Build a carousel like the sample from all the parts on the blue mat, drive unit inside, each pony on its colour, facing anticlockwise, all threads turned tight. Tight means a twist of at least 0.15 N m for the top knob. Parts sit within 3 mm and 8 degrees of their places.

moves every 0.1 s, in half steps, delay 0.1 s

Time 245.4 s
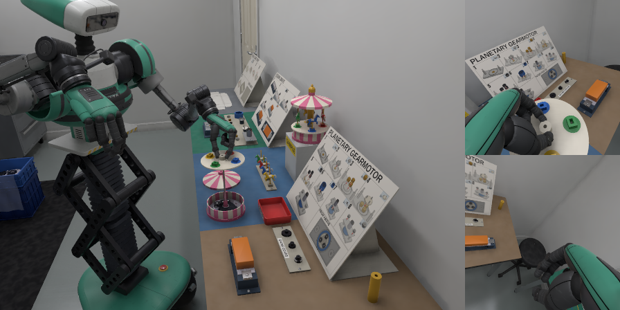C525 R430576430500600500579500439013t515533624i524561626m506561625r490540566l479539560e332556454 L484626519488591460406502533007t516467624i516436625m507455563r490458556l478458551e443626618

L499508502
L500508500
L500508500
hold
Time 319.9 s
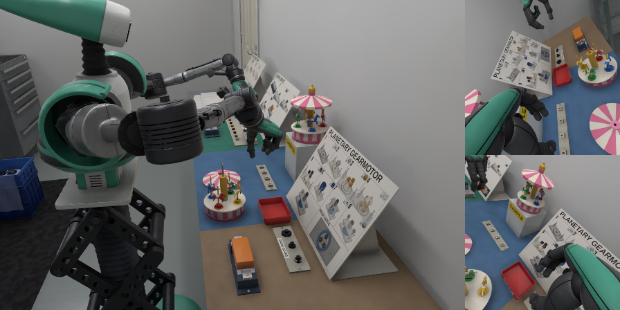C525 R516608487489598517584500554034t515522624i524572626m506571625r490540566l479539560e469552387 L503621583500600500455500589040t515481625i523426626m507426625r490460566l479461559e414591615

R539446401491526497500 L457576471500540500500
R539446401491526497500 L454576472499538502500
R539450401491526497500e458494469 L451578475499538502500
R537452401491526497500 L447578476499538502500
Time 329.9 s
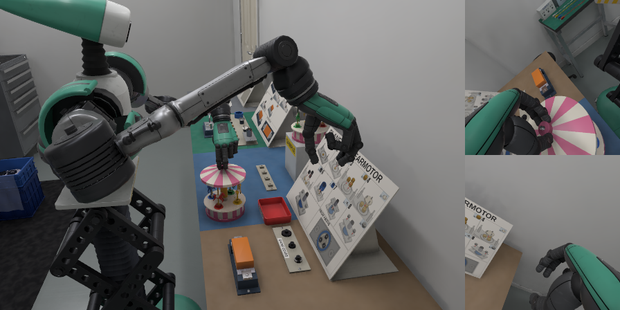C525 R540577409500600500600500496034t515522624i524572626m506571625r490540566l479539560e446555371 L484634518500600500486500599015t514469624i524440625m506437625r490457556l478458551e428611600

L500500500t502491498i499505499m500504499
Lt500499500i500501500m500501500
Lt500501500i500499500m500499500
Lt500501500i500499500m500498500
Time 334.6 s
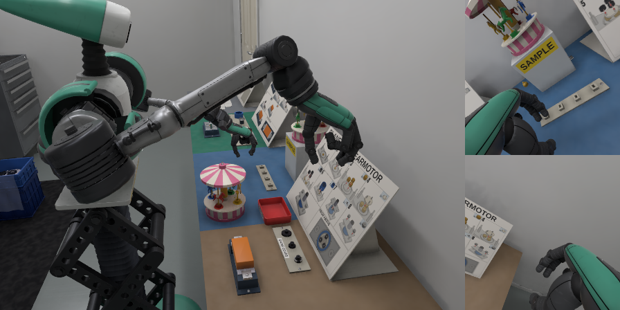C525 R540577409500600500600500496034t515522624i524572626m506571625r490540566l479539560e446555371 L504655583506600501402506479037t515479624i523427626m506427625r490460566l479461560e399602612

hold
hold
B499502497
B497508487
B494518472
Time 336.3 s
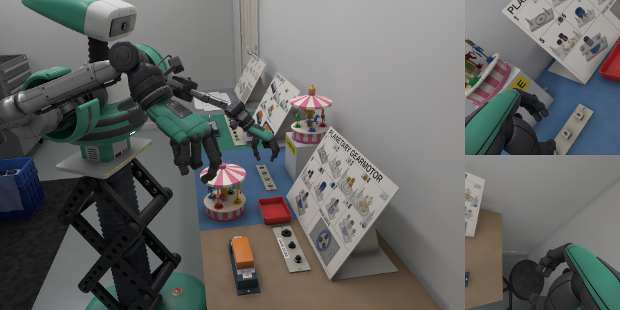C525 R477576399500600500587500451034t515522624i524572626m506571625r490540566l479539560e375555408 L524655570506600498404506526037t515479624i523427626m506427625r490460566l479461560e444602643

hold
hold
hold
hold
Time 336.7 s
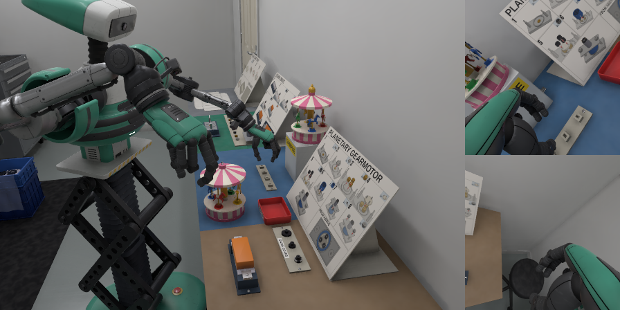C525 R477577398500600500587500451034t515522624i524572626m506571625r490540566l479539560e375555408 L524655569506600498404506526037t515479624i523427626m506427625r490460566l479461560e444602643

L501472496
L504442487
L508410477
L509396473
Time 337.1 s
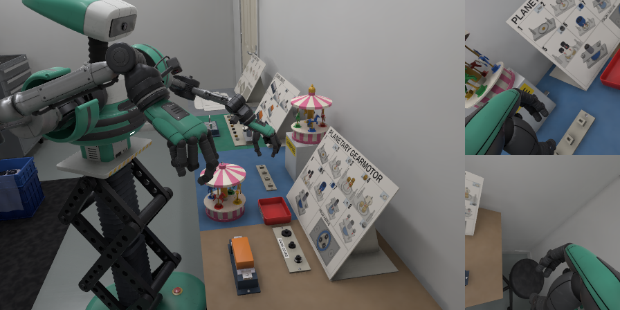C525 R477577398500600500587500451034t515522624i524572626m506571625r490540566l479539560e375555408 L525645567506600498404506526037t515479624i523427626m506427625r490460566l479461560e447600643

L509386473
L509384473
L509384473
L510388476500498500500
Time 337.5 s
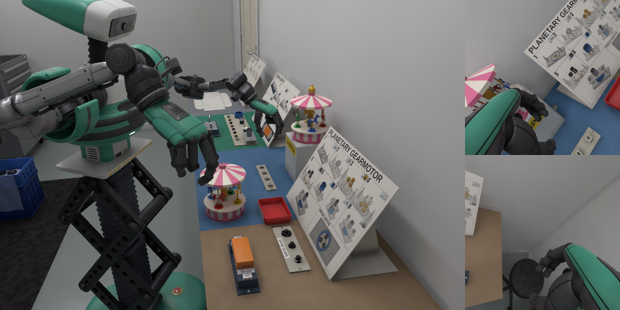C525 R477577398500600500587500451034t515522624i524572626m506571625r490540566l479539560e375555408 L527621562506600498404506526037t515479624i523427626m506427625r490460566l479461560e456600637

L512394483
L515402494
L516416509
L520428528
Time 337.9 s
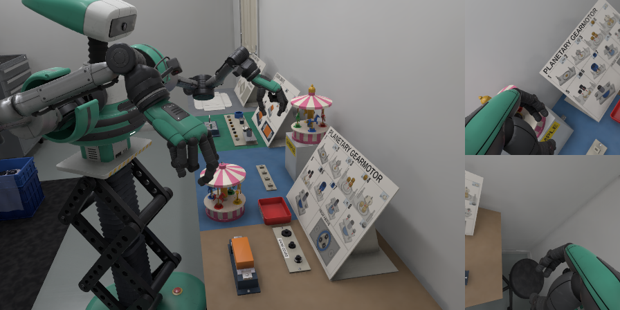C525 R477577398500600500587500451034t515522624i524572626m506571625r490540566l479539560e375555408 L530601560506600498403506525037t515479624i523427626m506427625r490460566l479461560e466597631

L526444549500498500500
L531456567
L533472585500498500500
L537482599500498500500
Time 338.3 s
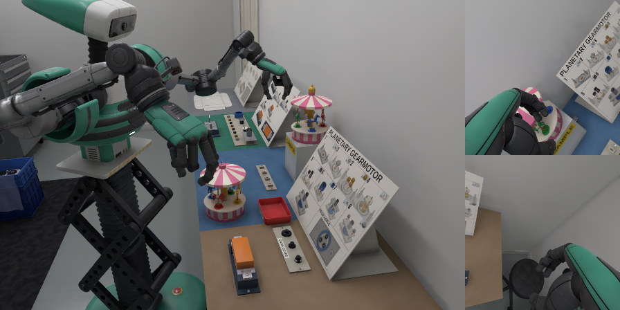C525 R477577398500600500587500451034t515522624i524572626m506571625r490540566l479539560e375555408 L536591573506600498403506524037t515479624i523427626m506427625r490460566l479461560e465592634

L539490606500498500500
L540492608500498500500
L540496608500496500500
L539500604
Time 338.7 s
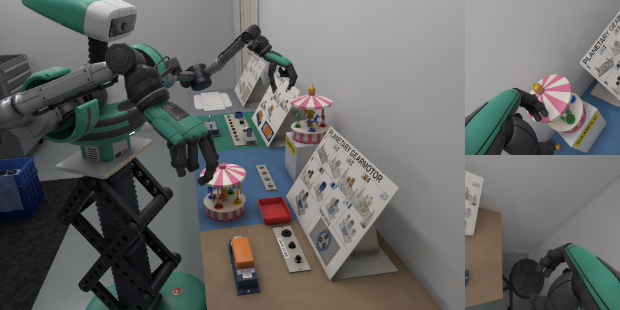C525 R477577398500600500587500451034t515522624i524572626m506571625r490540566l479539560e375555408 L544590595506600498403506523037t515479624i523427626m506427625r490460566l479461560e459588641

L539514593
L537528580
L536544564503498499500
L534558551
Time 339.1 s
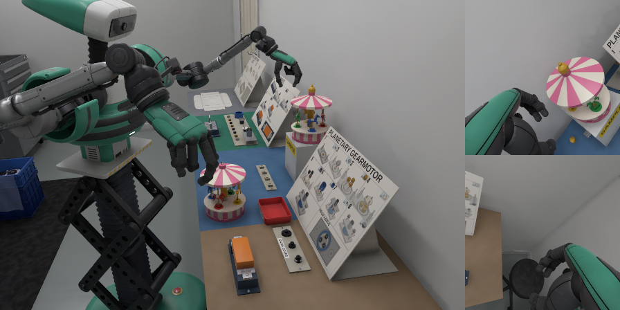C525 R477577398500600500587500451034t515522624i524572626m506571625r490540566l479539560e375555408 L552595612506600498403506522037t515479624i523427626m506427625r490460566l479461560e456588643

L533576534
L532590523500498500500
L530604512
L530612506
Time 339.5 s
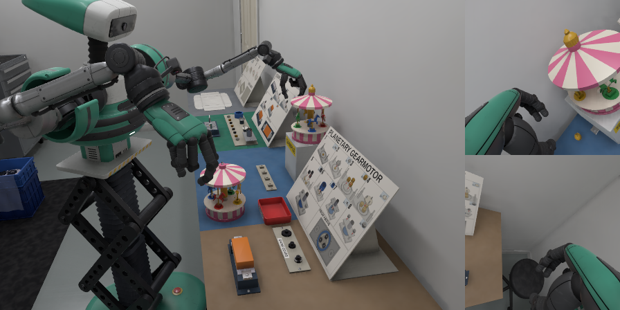C525 R477577398500600500587500451034t515522624i524572626m506571625r490540566l479539560e375555408 L559613617506600498402506521037t515479624i523427626m506427625r490460566l479461560e455594641

L529614501
L529612501
L528614503
L528614503
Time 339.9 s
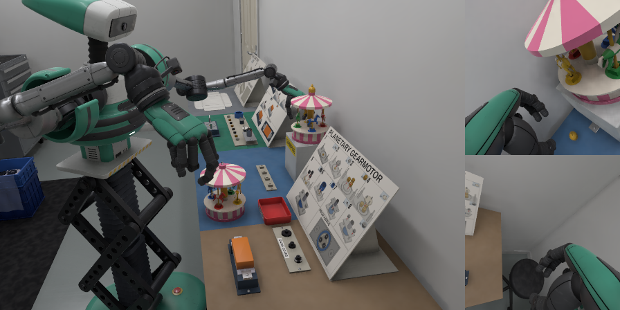C525 R477577398500600500587500451034t515522624i524572626m506571625r490540566l479539560e375555408 L564637618505600498402506521037t515479624i523427626m506427625r490460566l479461560e456602636

L529612501
L529608501
L525590502
L517568499
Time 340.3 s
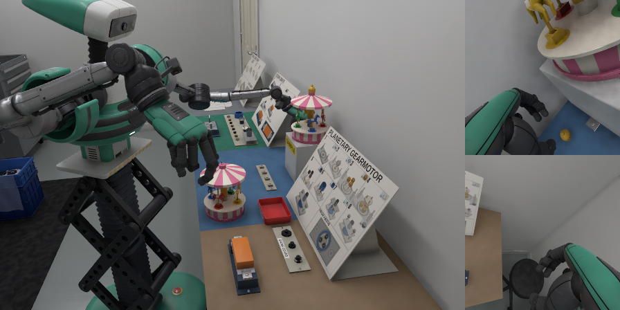C525 R477577398500600500587500451034t515522624i524572626m506571625r490540566l479539560e375555408 L570659618505600498402505521037t515479624i523427626m506427625r490460566l479461560e460608628

L509536499
hold
hold
hold
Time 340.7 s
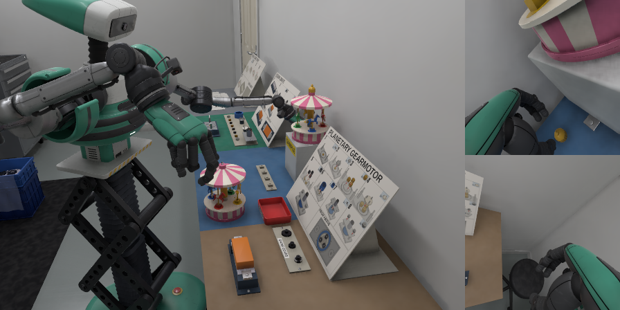C525 R477577398500600500587500451034t515522624i524572626m506571625r490540566l479539560e375555408 L571663618506600499402506521037t515479624i523427626m506427625r490460566l479461560e461609625

L498514499500504500500
L498532499500508500500
L496546499500508500500
L498550499
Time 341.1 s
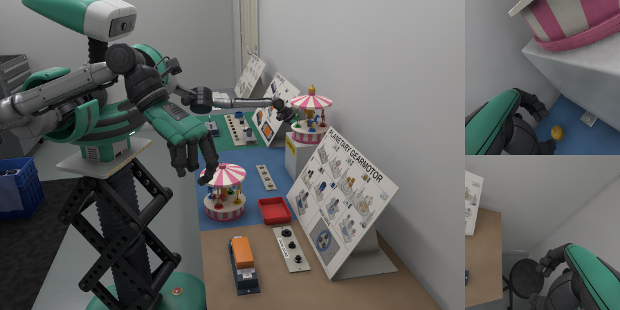C525 R477577398500600500587500451034t515522624i524572626m506571625r490540566l479539560e375555408 L570669618506600498403506525037t515479624i523427626m506427625r490460566l479461560e462611624

L498544499
L500530500
L500516500
hold
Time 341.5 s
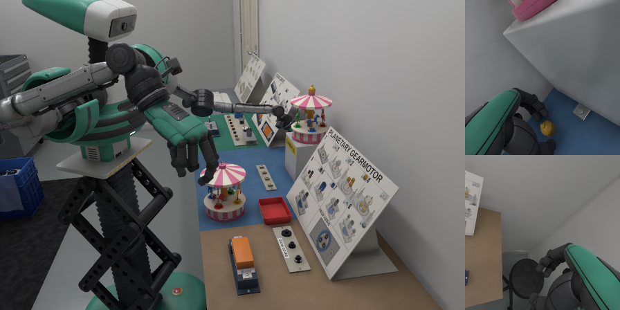C525 R477577398500600500587500451034t515522624i524572626m506571625r490540566l479539560e375555408 L570676618506600498403506525037t515479624i523427626m506427625r490460566l479461560e463612621

hold
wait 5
Lt500494500i500506500m500505500
hold
L503500499i500506500m500505500
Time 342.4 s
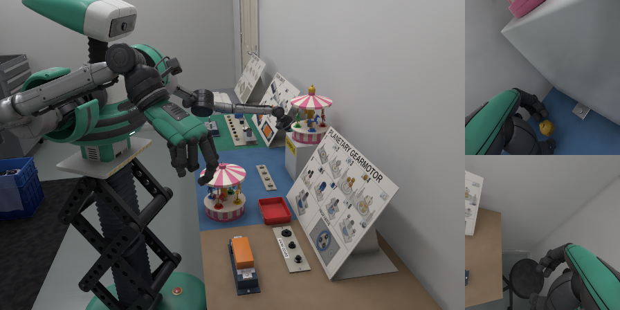C525 R477577398500600500587500451034t515522624i524572626m506571625r490540566l479539560e375555408 L570676618506600498403506525029t515475624i523431626m506430625r490460566l479461560e463612621

Lt500495500i500506500m500505500
Lt500496500i500506500m500505500
Lt500496500i500506500m500505500
Lt500501500i500502500m500505500
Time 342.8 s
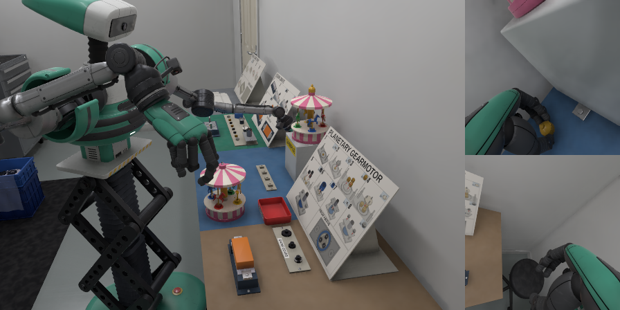C525 R477577398500600500587500451034t515522624i524572626m506571625r490540566l479539560e375555408 L571676618506600498403506525020t515472625i524437626m506436626r490460566l479461560e463612620

Lt500497499i500503499m500501499
Lt501491497i499505498m500502498r500500498l500500498
Lt501486496i499506498m500503498r500500497
Lt501486496i499507498m500505498l501500497
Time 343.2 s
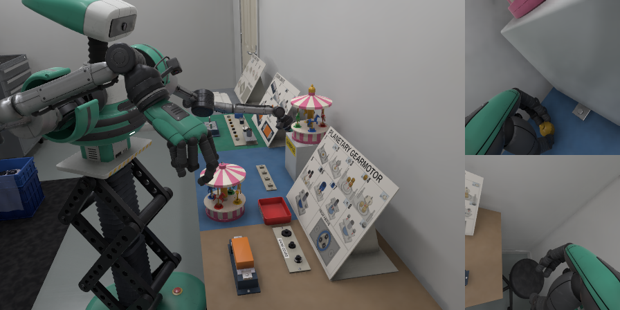C525 R477577398500600500587500451034t515522624i524572626m506571625r490540566l479539560e375555408 L571676618506600498403506525018t515470624i524438626m506437625r490460565l478461558e463612620

Lr500500497
Lr500500497l501499497
Lr500500497
Lr500500497l500500498
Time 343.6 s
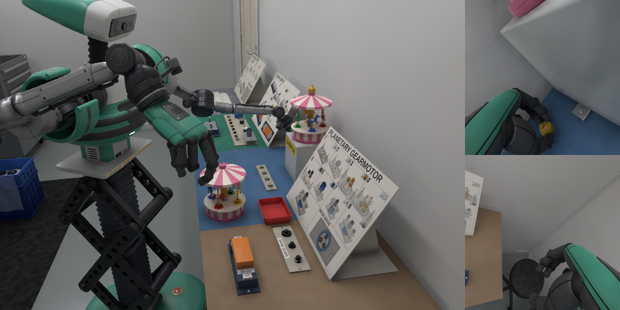C525 R477577398500600500587500451034t515522624i524572626m506571625r490540566l479539560e375555408 L571676618506600498403506525018t515470624i524438626m506437625r490460561l479460555e463612620

L498488499t502488497r500500497l500500498
L498470499
L489444503r500499497l500499498
L471424505500496500500
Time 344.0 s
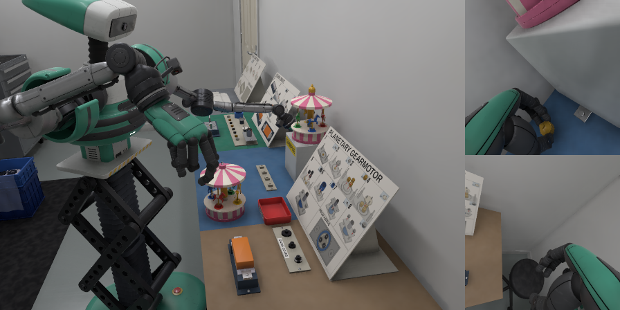C525 R477577398500600500587500451034t515522624i524572626m506571625r490540566l479539560e375555408 L570670618506600499403506525018t515470624i524438626m506437625r490460558l479460553e461611624

L452412505500492500500
L439408505500490500500r499499499l500499499e436468578
L432408501497490501500
L432412494497490501500
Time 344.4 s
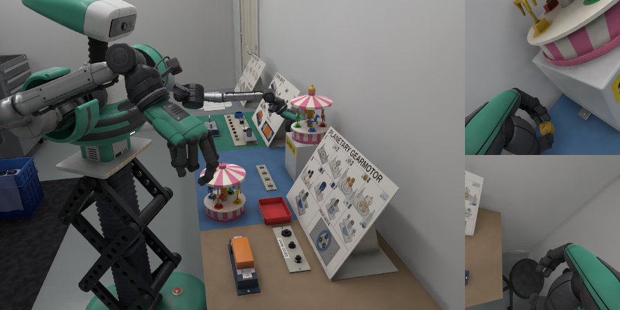C525 R477576398500600500587500451034t515522624i524572626m506571625r490540566l479539560e375555408 L559652619507600499402507519018t515470624i524438626m506437625r490458556l478458551e449606638

L435420485499490502500r500498499
L438430471499490502500
L440440457499488502500
L443448443499488502500
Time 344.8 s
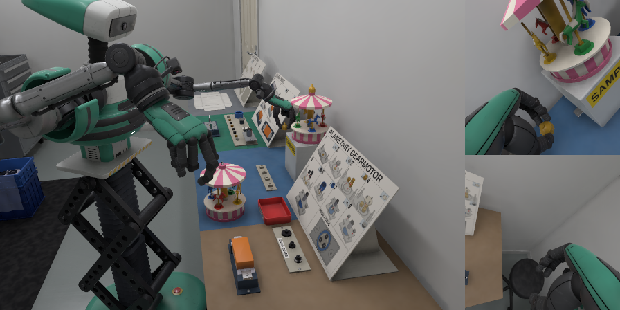C525 R477577398500600500587500451034t515522624i524572626m506571625r490540566l479539560e375555408 L546638614507600499401507511018t515470624i524438626m506437625r490457556l478458551e440601646

L447458430499486502500
L450468416499486502500
L453474407499486502500
L457476401499486502500
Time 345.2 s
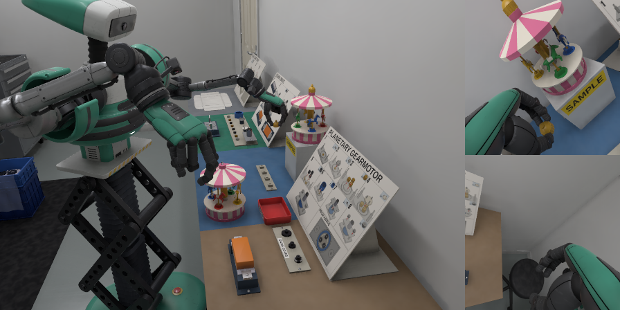C525 R477577398500600500587500451034t515522624i524572626m506571625r490540566l479539560e375555408 L536630597507600500400507501018t515470624i524438626m506437625r490457556l478458551e439602645

L465472402499488502500
L477468404500490500500
L494462410500492500500
L510456413497494501500
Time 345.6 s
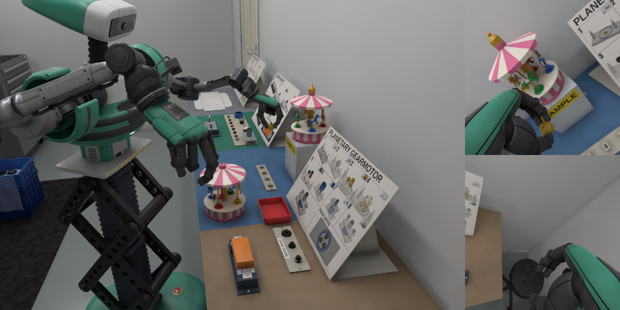C525 R477577398500600500587500451034t515522624i524572626m506571625r490540566l479539560e375555408 L531623576506600501400506493018t515470624i524438626m506437625r490457556l478458551e451603639

L519454422497496501500
L523460438
L517472461
L508488484
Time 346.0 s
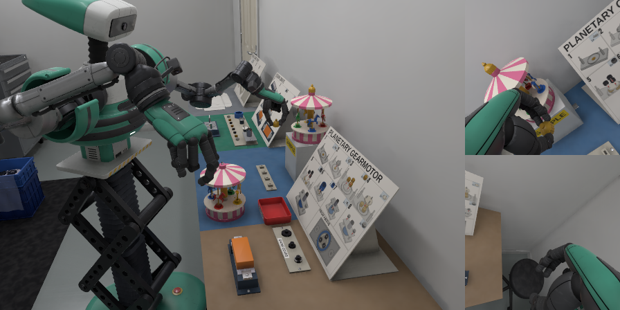C525 R477577398500600500587500451034t515522624i524572626m506571625r490540566l479539560e375555408 L535616565506600500401506491018t515470624i524438626m506437625r490457556l478458551e463606627

hold
hold
hold
B500499500
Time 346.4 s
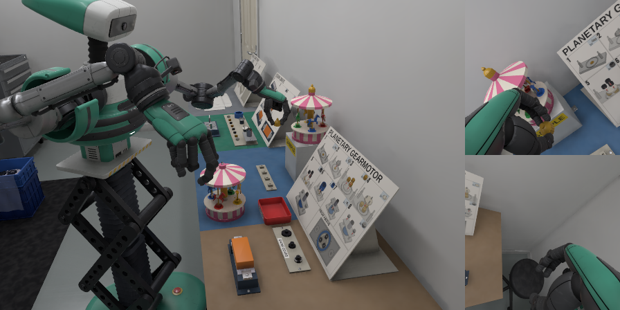C525 R477576398500600500587500451034t515522624i524572626m506571625r490540566l479539560e375555408 L535616564506600500401506492018t515470624i524438626m506437625r490457556l478458551e464606626

B499494502
L500498500 B498488506
B496481510
Li498508498 B495475513
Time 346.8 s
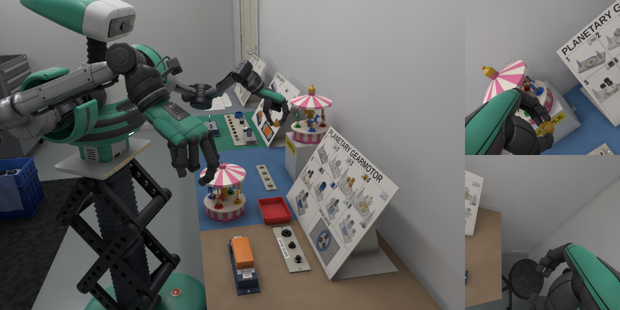C525 R477576396500600500588500452034t515522624i524572626m506571625r490540566l479539560e375555404 L533616563506600500401506490018t515470624i524438626m506437625r490457556l478458551e460606623

B494469516
B494464519
B493459521
B492454524
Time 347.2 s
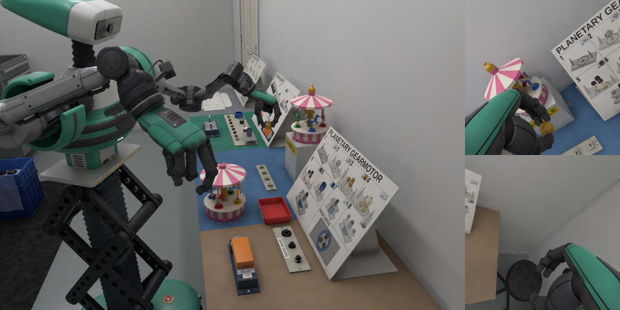C525 R477576388500600500590500457034t515522624i524572626m506571625r490540566l479539560e375555390 L524616557506600500401506485018t515470624i523438626m506437625r490457556l478458551e448606614

B491451526
B491448527
L499498497 B490446527
B490445528
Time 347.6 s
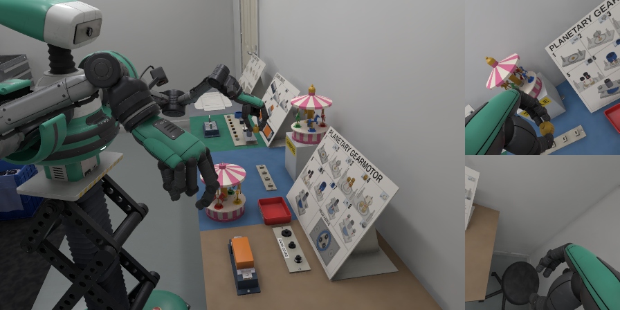C525 R477576376500600500593500463034t515522624i524572626m506571625r490540566l479539560e375555371 L511616548506600501403506478018t515470624i523438626m506437625r490457556l478458551e432606599

B491445528
B491446528
B491448527
B491450526
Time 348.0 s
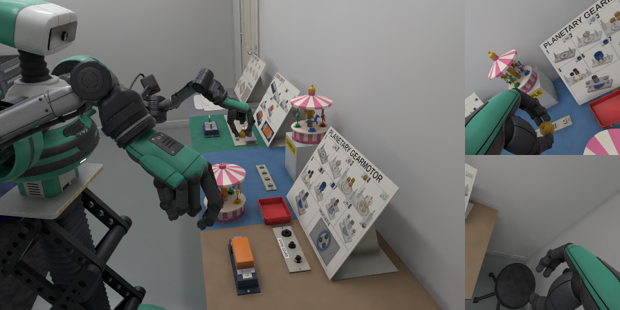C525 R479577361500600500596500472034t515522624i524572626m506571625r490540566l479539560e378555350 L498616536506600502405506469018t515470624i523438626m506437625r490457556l478458551e416606582

B492453524
B492457522
B493462519
B494467517
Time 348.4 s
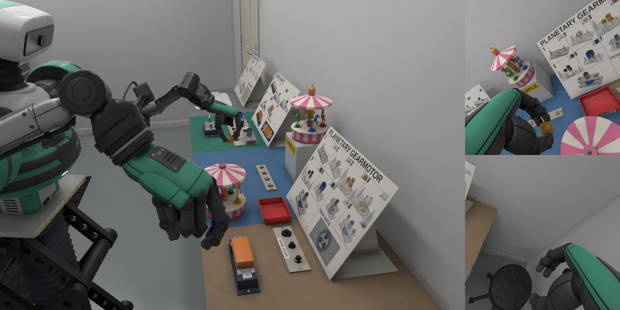C525 R481577352500600500597500477034t515522624i524572626m506571625r490540566l479539560e381555333 L490616528506600502407506464018t515470624i523438626m506437625r490457556l478458551e404606568

B495473514
B496480511
B497486507
B499492504
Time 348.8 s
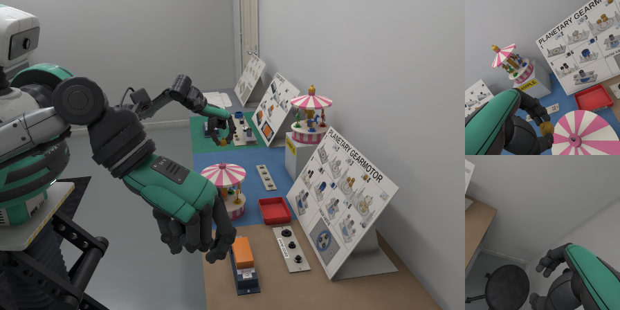C525 R482577347500600500598500480034t515522624i524572626m506571625r490540566l479539560e383555325 L485616523506600502408506461018t515470624i523438626m506437625r490457556l478458551e399606560

hold
hold
hold
hold
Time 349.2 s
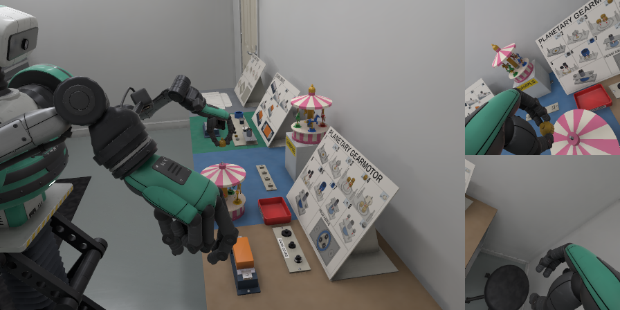C525 R483577348500600500598500481034t515522624i524572626m506571625r490540566l479539560e383555324 L485616524506600502408506461018t515470624i523438626m506437625r490457556l478458551e398606560

hold
hold
hold
hold
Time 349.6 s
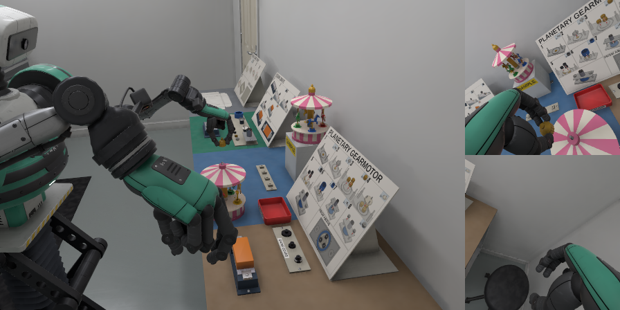C525 R483577347500600500598500481034t515522624i524572626m506571625r490540566l479539560e383555324 L485616523506600502408506461018t515470624i523438626m506437625r490457556l478458551e398606560

L500518500
L500536500
L500542500
L500536500500502500500
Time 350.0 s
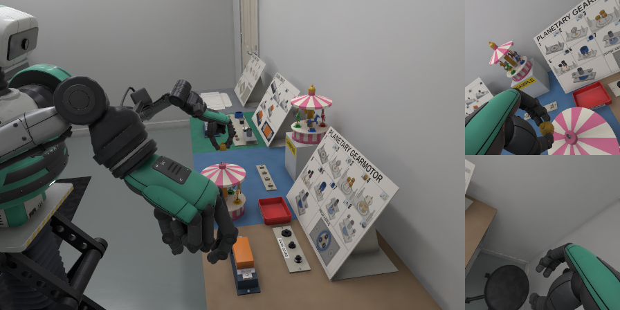C525 R483577348500600500598500481034t515522624i524572626m506571625r490540566l479539560e383555325 L485621523506600502408506461018t515470624i523438626m506437625r490457556l478458551e396607560

L500522500
hold
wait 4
L497500501t501488497i499509497m500504499
hold
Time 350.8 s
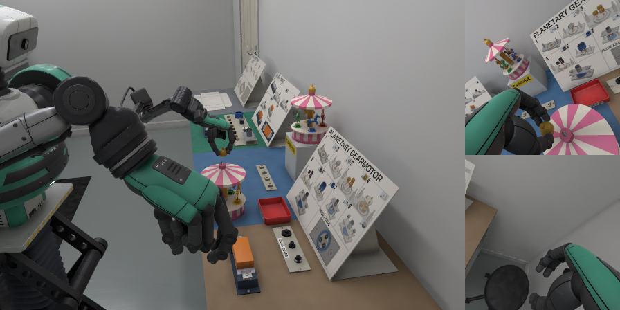C525 R483577348500600500598500481034t515522624i524572626m506571625r490540566l479539560e383555325 L485624523506600502408506461018t515470624i523438626m506437625r490457556l478458551e395608560

hold
hold
L497502484497500501500
L495504471493500502500
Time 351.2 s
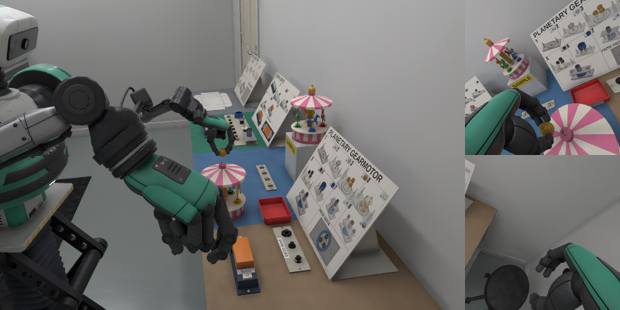C525 R483577348500600500598500481034t515522624i524572626m506571625r490540566l479539560e383555325 L485624523506600502408506461018t515471624i524438626m506437625r490457556l478458551e395608560

L495510471
L497514482496500501500
L498512493
hold
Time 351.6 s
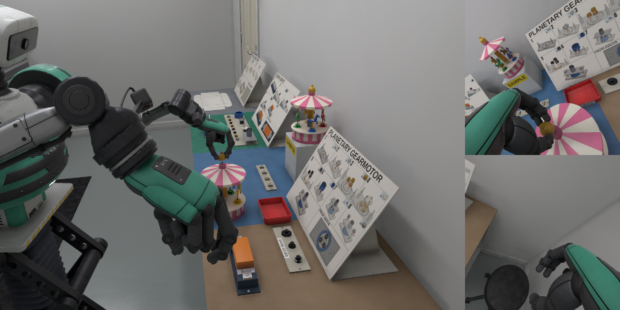C525 R483577347500600500598500481034t515522624i524572626m506571625r490540566l479539560e383555325 L484627518505600498408504461018t515471624i524438626m506437625r490457556l478458551e395610558

hold
L500498500
hold
L500502500
L500508500
L500510500
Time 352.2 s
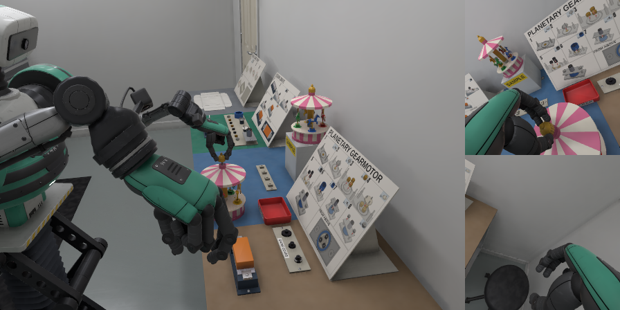C525 R483577348500600500598500481034t515522624i524572626m506571625r490540566l479539560e383555325 L484627518505600498408504461018t515471624i524438626m506437625r490457556l478458551e395610558

L500510500
L500508500
L500500500
hold
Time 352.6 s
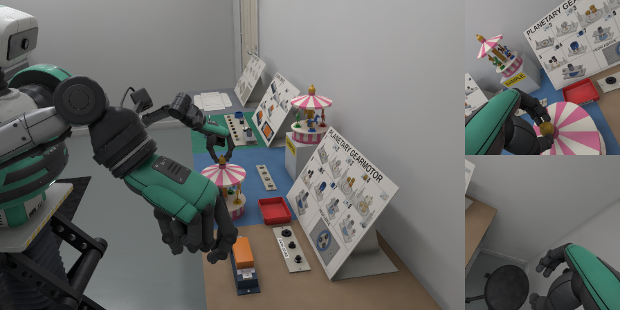C525 R483577348500600500598500481034t515522624i524572626m506571625r490540566l479539560e383555325 L484629518505600498408503461018t515470624i524438626m506437625r490457556l478458551e395611558

L498494499t503488497
hold
hold
hold
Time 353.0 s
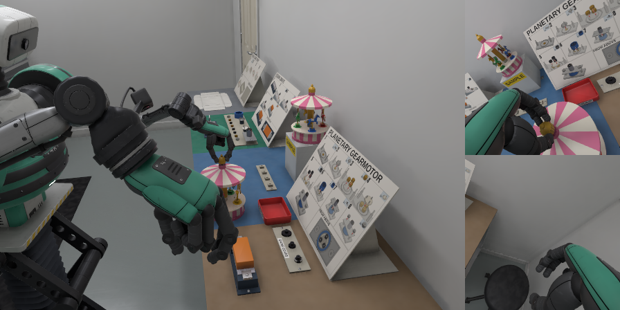C525 R483577348500600500598500481034t515522624i524572626m506571625r490540566l479539560e383555325 L484628518505600498408504461018t515470624i524438626m506437625r490457556l478458551e395611558

L498498499
L497496497
hold
hold
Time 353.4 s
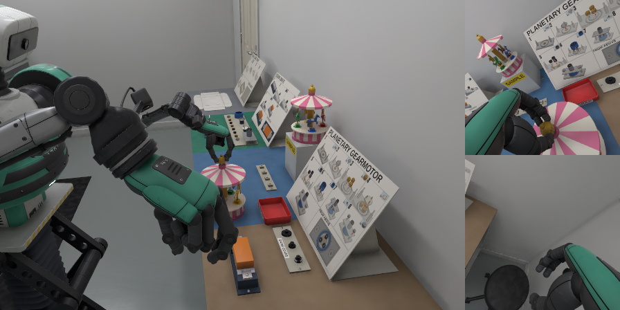C525 R483577348500600500598500481034t515522624i524572626m506571625r490540566l479539560e383555325 L484628518505600498408504461018t516470624i524438626m506437625r490457556l478458551e395611558

hold
hold
L500504500
L500508500
L499512502
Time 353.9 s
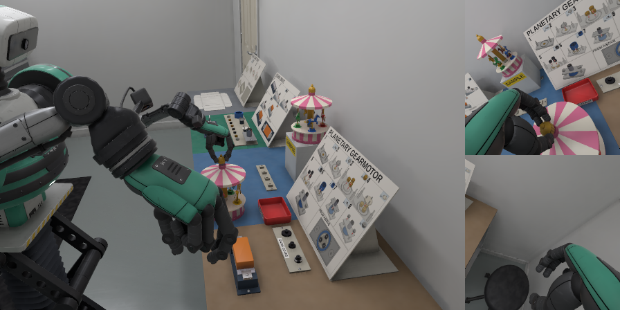C525 R483577348500600500598500481034t515522624i524572626m506571625r490540566l479539560e383555325 L484628518505600498408504461018t516471624i524438626m506437625r490457556l478458551e395611558

L500498500
hold
hold
hold
